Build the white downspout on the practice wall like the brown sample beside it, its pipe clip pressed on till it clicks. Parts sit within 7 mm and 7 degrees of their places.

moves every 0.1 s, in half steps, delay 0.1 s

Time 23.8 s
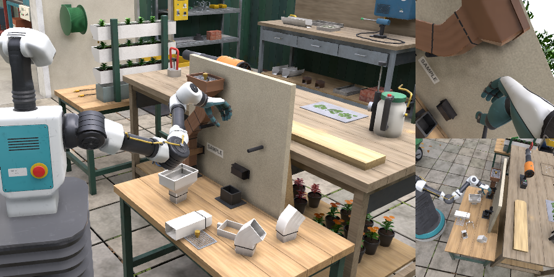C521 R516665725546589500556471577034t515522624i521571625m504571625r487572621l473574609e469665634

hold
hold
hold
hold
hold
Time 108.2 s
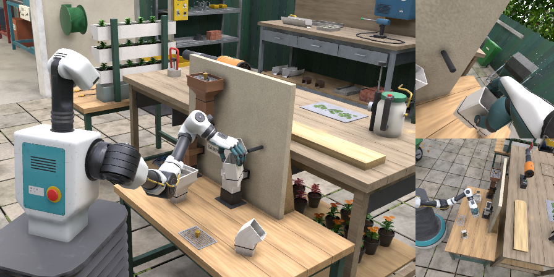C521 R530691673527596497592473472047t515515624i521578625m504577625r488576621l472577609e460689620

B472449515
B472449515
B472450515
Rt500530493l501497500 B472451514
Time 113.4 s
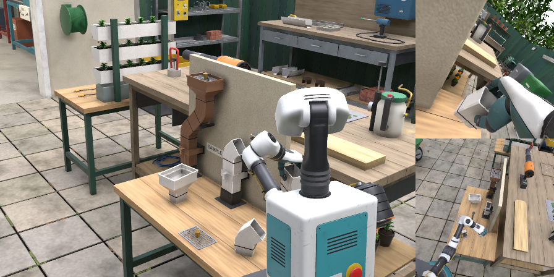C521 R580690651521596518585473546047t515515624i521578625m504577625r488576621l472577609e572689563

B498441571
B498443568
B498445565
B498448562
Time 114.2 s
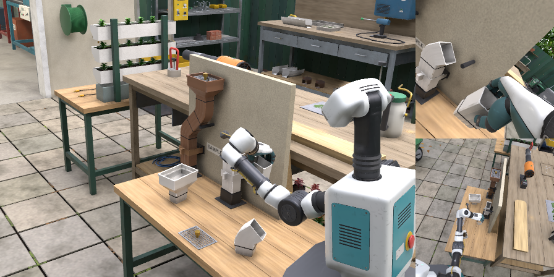C521 R551691668513596524562473574047t515515624i521578625m504577625r488576621l472577609e575689583

B498470536
B498475530
B499481523
B499487516
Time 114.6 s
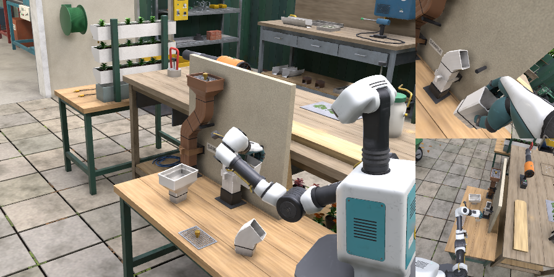C521 R542691670510596525554473580047t515515624i521578625m504577625r488576621l472577609e575689589

B499493509
hold
hold
hold
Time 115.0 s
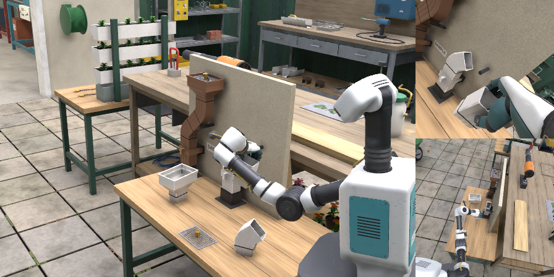C521 R540690671509596526552473581047t515515624i521578625m504577625r488576621l472577609e574689591

hold
hold
R502472505504504506500
R501446513510508513500
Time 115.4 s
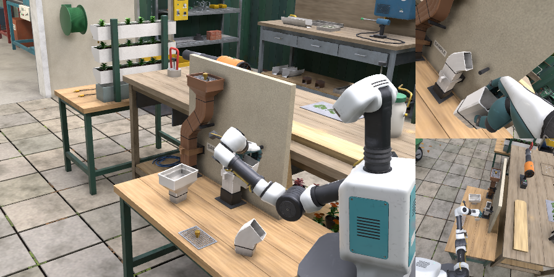C521 R540691671509596525552473581047t515515624i521578625m504577625r488576621l472577609e575689591

R501420520515510517500
R501410524516512520500
R504400528519512523500
R508394534520514525500
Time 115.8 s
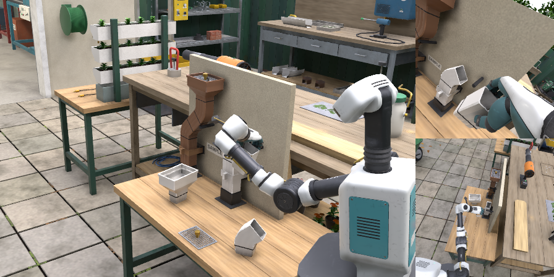C521 R539678675502595533559473576047t515515624i521578625m504577625r488576621l472577609e573684595

R513402542522512526500
R517418553523512527500
R526454569525512528500
R531492578523512527500l499498500
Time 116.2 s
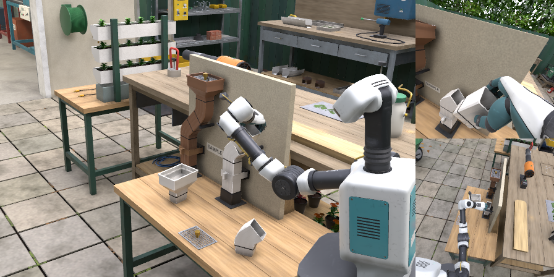C521 R541659686487587548571475565047t515515624i521578625m504577625r488576621l472577609e572675601

R533532572517510522500
R528556559511508515500
R519556538505506509500
R511544522
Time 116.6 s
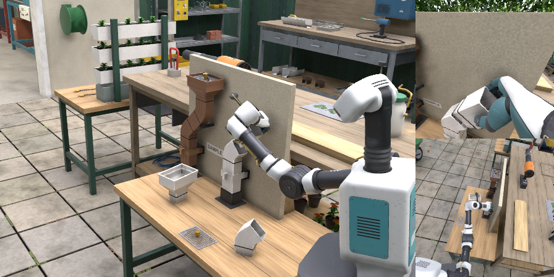C521 R546665700479579557579479558047t515515624i521578625m504577625r488576621l472577609e579677607

R504526510501502503500
R503516503
R502506501
hold
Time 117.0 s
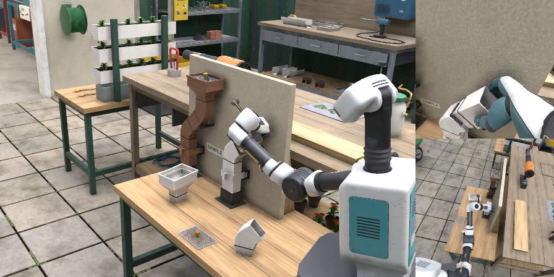C521 R547671703479579558580480557047t515515624i521578625m504577625r488576621l472577609e582680608

R501498498
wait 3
R498498499
R496502500
R494506504
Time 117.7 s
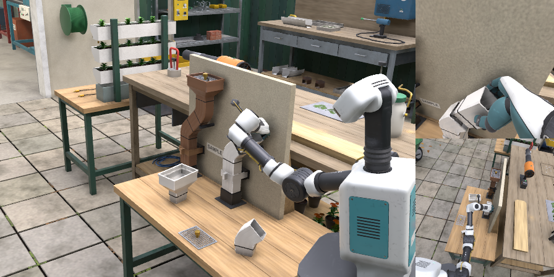C521 R547672703479579558580480557047t515515624i521578625m504577625r488576621l472577609e582680608

R492508508l501497500
R489512511
R489514511
R488516512
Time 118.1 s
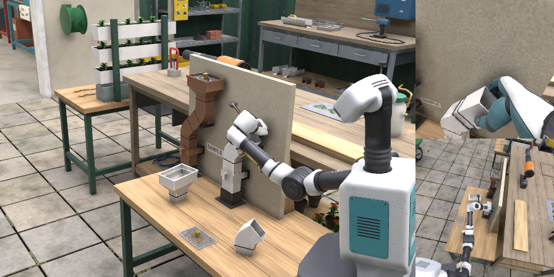C521 R545674705479579558580480557047t515515624i521578625m504577625r488576621l472576609e581679608

R490516513
R491514511
R492510510
R493506506
